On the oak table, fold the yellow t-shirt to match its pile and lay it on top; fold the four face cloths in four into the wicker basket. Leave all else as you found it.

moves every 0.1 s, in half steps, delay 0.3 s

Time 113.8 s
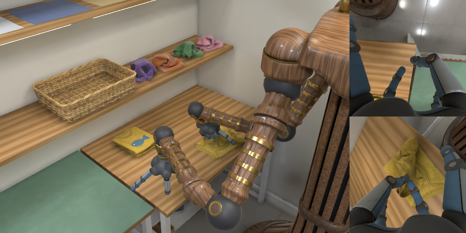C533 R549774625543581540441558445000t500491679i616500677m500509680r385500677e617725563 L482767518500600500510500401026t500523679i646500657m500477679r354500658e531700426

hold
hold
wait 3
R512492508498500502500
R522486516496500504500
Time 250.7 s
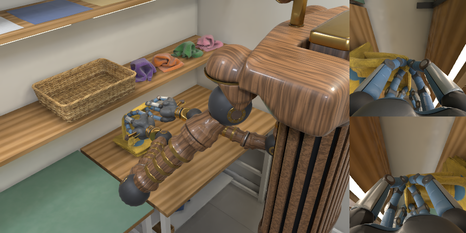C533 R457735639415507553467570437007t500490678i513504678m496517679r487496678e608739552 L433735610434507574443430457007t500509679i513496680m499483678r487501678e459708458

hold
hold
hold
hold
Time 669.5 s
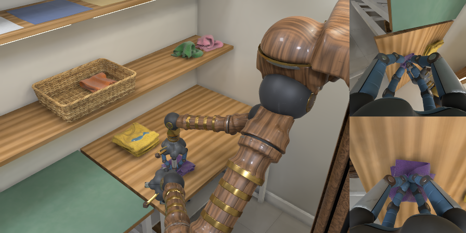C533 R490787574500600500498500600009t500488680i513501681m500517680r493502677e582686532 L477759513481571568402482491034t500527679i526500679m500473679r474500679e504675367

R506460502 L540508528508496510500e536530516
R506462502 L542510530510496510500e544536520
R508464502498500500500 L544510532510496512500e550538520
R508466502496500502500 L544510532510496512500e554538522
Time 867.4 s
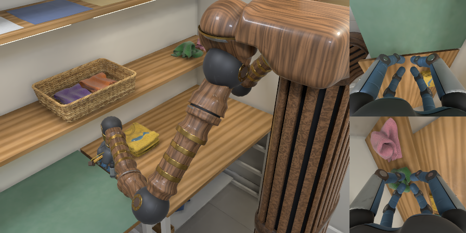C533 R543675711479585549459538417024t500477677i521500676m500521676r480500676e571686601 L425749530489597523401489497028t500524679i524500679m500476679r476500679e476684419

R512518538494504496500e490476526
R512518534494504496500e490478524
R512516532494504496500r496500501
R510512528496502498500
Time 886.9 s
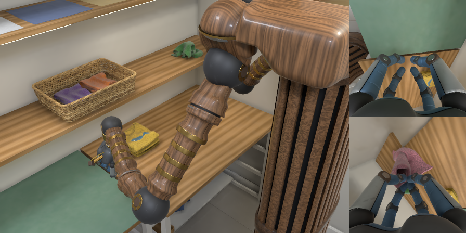C533 R568666707474582551437525427004t500482677i511498677m501505679r489501678e575686605 L425749530489597523401489497028t500524679i524500679m500476679r476500679e476684419

R496514444490502504500e398450456
R494514440490504504500e414456452
R490516442492504504500e434468452
R486514446492504504500e448476454
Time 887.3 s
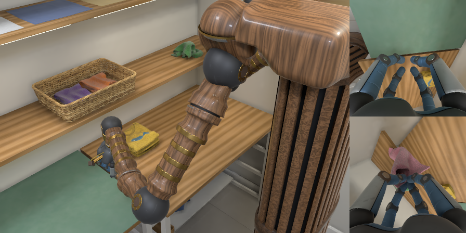C533 R568667699470583548436519426004t500482677i511498677m501505679r489501678e556679597 L425749530489597523401489497028t500524679i524500679m500476679r476500679e476684419

R482512448490504504500e460480456
R476510452490504504500e468486456
R474510456492504504500e472490454
R472510458492504504500e468484454
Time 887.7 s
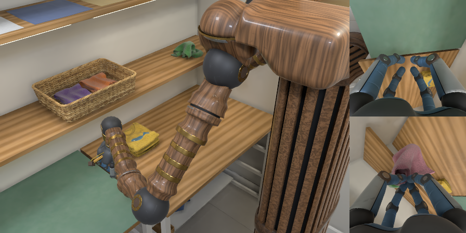C533 R564671686468584544433513427003t500482677i511498677m501505679r489501678e541672587 L425749530489597523401489497028t500524679i524500679m500476679r476500679e476684419

R470508460492504504500t500527482e470484456
R470508462494504504500e482492458
R470506466494504504500e488498460
R470506468494504502500e488494460
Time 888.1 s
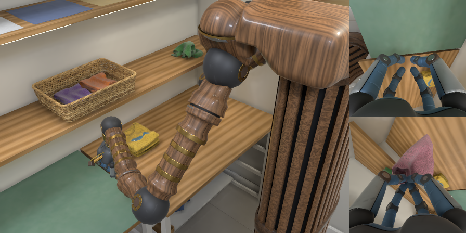C533 R557673676466585541430506429003t500482677i511498677m501505679r489501677e534669576 L425749530489597523401489497028t500524679i524500679m500476679r476500679e476684419

R472506470494502502500
R472504472494502504500
R474504474494504504500
R474504476
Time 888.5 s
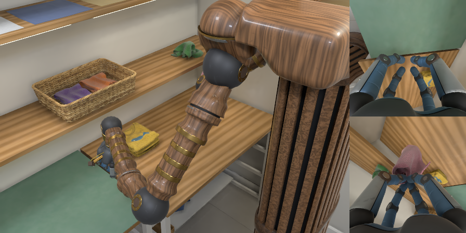C533 R550675668466586538428502431003t500482677i511498677m501505679r489501677e530668566 L425749530489597523401489497028t500524679i524500679m500476679r476500679e476684419

R476504478496502502500e490492470
R480502480494504504500
R482502484
R490502490
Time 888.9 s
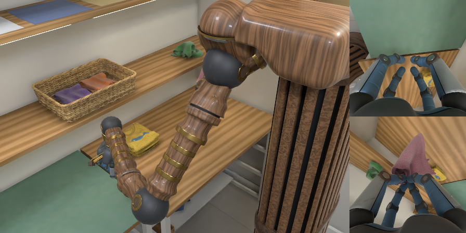C533 R543676663465586536427498432003t500482677i511498677m501505679r489501677e529668559 L425749530489597523401489497028t500524679i524500679m500476679r476500679e476684419

hold
hold
hold
hold
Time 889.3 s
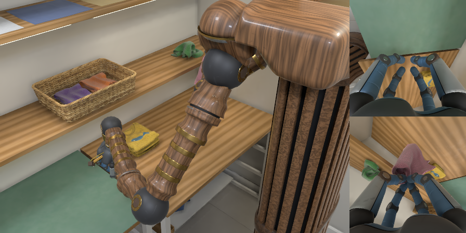C533 R540676660464586535425496433003t500483677i511498677m501505679r489501677e528667554 L425749530489597523401489497028t500524679i524500679m500476679r476500679e476684419

hold
R504500502
hold
hold
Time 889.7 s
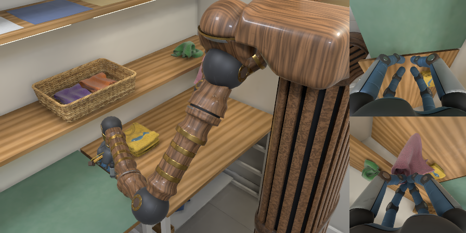C533 R540676660464587535426496433003t500483677i511498677m501505679r489501677e528667554 L425749530489597523401489497028t500524679i524500679m500476679r476500679e476684419

hold
hold
B494501500
R504498500 B482503500
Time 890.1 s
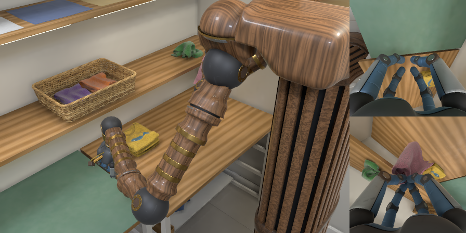C533 R540677660464587535426496433003t500483677i511498677m501505679r489501677e528667554 L425749530489597523401489497028t500524679i524500679m500476679r476500679e476684419

B468505500
B456506499
B447507499
B442508500
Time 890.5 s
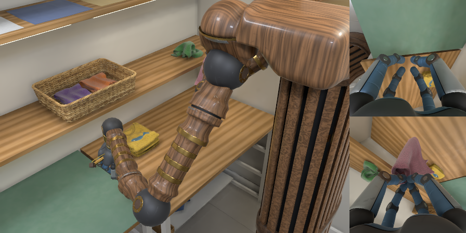C533 R542677657464587534426496433003t500483677i511498677m501505679r489501677e530667551 L428750527489597523401490497028t500524679i524500679m500476679r476500679e478684416

B441508500
B446508499
B454507499
B466505500
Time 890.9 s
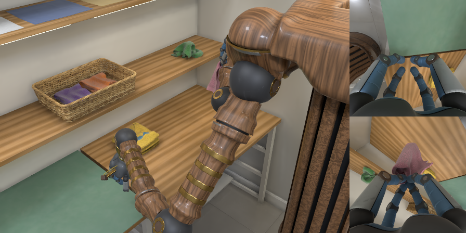C533 R559676636464586535425496433003t500483677i511498677m501505679r489501677e544667534 L444748507489597523401489497028t500524679i524500679m500476679r476500679e492684398

B479503500
B492501500
hold
hold
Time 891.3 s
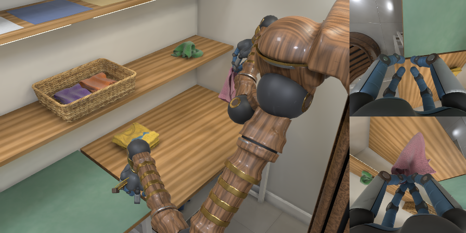C533 R570676622464586535425496434003t500483677i511498677m501505679r489501677e557667517 L455749492489597523401489497028t500524679i524500679m500476679r476500679e504684383

hold
hold
hold
hold
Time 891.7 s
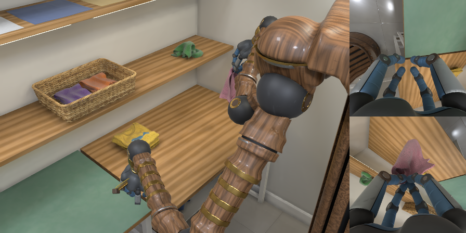C533 R569677623464587535425496434003t500483677i511498677m501505679r489501677e558667516 L455750493489597523401490498028t500524679i524500679m500476679r476500679e505684381

hold
hold
hold
hold
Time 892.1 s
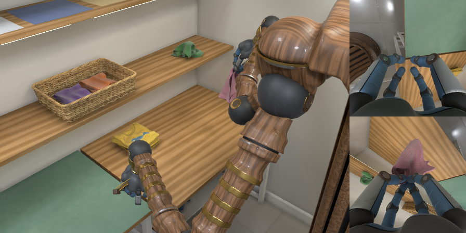C533 R570676621464586535425496434003t500483677i511498677m501505679r489501677e558667516 L455749492489597523401489497028t500524679i524500679m500476679r476500679e506684380

hold
hold
hold
hold
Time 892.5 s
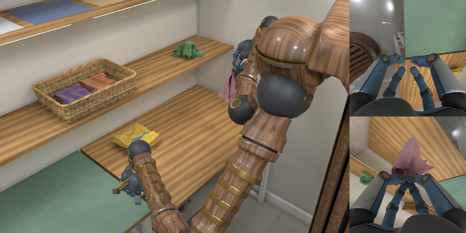C533 R570677622464587535425496434003t500483677i511498677m501505679r489501677e558667516 L455749492489597523401490497028t500524679i524500679m500476679r476500679e506684381

hold
hold
hold
hold
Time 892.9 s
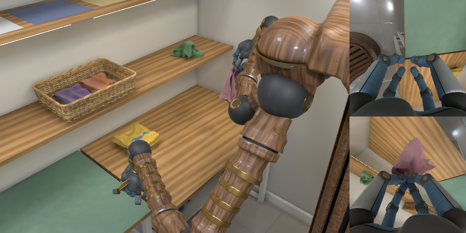C533 R570676622464587535425496434003t500483677i511498677m501505679r489501677e558667516 L455749492489597523401489497028t500524679i524500679m500476679r476500679e506684381

hold
hold
hold
hold
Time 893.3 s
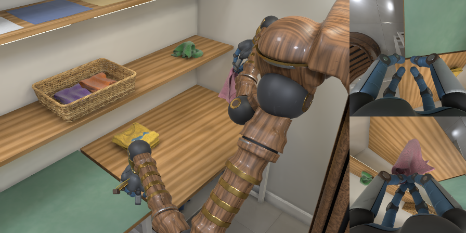C533 R570676622464587535425496434003t500483677i511498677m501505679r489501677e558667516 L455749492489597523401489497028t500524679i524500679m500476679r476500679e506684381

hold
hold
hold
hold
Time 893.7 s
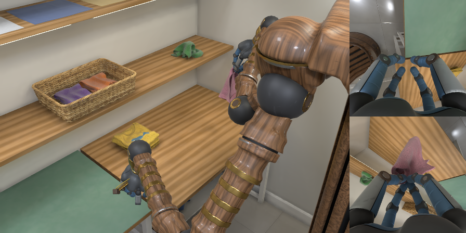C533 R570676622464587535425496434003t500483677i511498677m501505679r489501677e558667516 L455749492489597523401489497028t500524679i524500679m500476679r476500679e506684381

hold
hold
hold
hold
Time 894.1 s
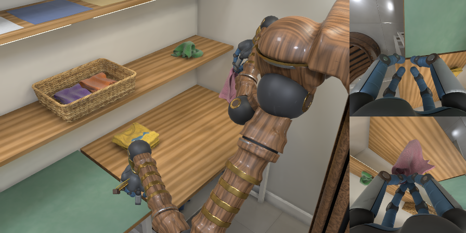C533 R570676622464587535425496434003t500483677i511498677m501505679r489501677e558667516 L455749492489597523401489497028t500524679i524500679m500476679r476500679e506684381

hold
hold
hold
hold
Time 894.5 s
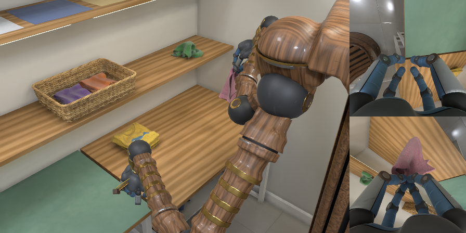C533 R570676622464587535425496434003t500483677i511498677m501505679r489501677e558667516 L455749492489597523401489497028t500524679i524500679m500476679r476500679e506684381

hold
hold
hold
hold
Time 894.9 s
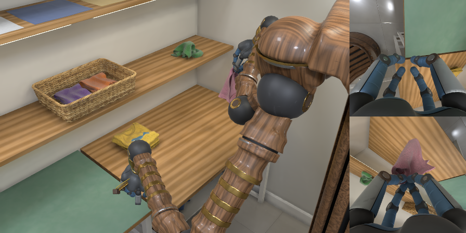C533 R570676622464587535425496434003t500483677i511498677m501505679r489501677e558667516 L455749492489597523401489497028t500524679i524500679m500476679r476500679e506684381

hold
hold
hold
hold
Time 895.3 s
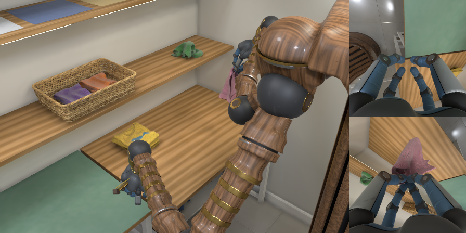C533 R570676622464587535425496434003t500483677i511498677m501505679r489501677e558667516 L455749492489597523401489497028t500524679i524500679m500476679r476500679e506684381

hold
hold
hold
hold
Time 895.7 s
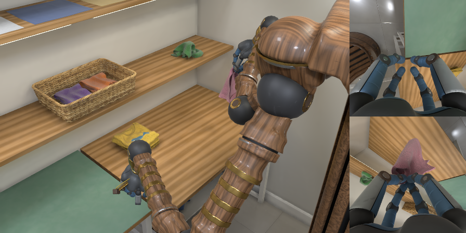C533 R570676622464587535425496434003t500483677i511498677m501505679r489501677e558667516 L455749492489597523401489497028t500524679i524500679m500476679r476500679e506684381

hold
hold
hold
hold
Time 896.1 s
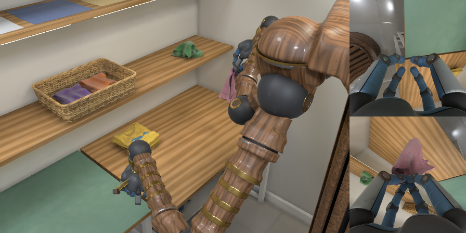C533 R570676622464587535425496434003t500483677i511498677m501505679r489501677e558667516 L455749492489597523401489497028t500524679i524500679m500476679r476500679e506684381

hold
hold
hold
hold
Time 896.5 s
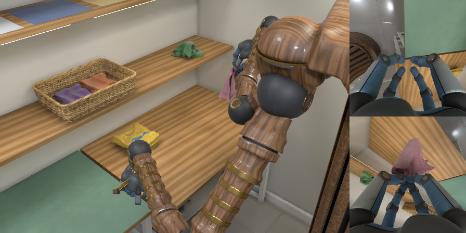C533 R570676622464587535425496434003t500483677i511498677m501505679r489501677e558667516 L455749492489597523401489497028t500524679i524500679m500476679r476500679e506684381

Le506508508
Le524524516
Le538534526
Le542536530
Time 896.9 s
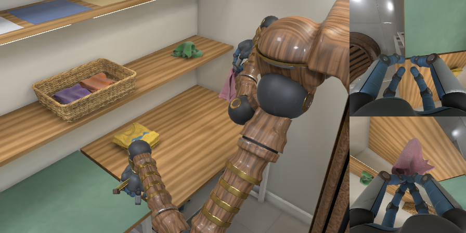C533 R570676622464587535425496434003t500483677i511498677m501505679r489501677e558667516 L455749492489597523401489497028t500524679i524500679m500476679r476500679e506684381

Le542534532
Le542534534
Le540532536
Le540530538
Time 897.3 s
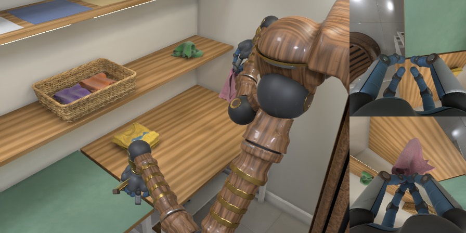C533 R570676622464587535425496434003t500483677i511498677m501505679r489501677e558667516 L455749492489597523401490498028t500524679i524500679m500476679r476500679e513691385

Le540526540
Le538526542
Le536524542
Le536522544
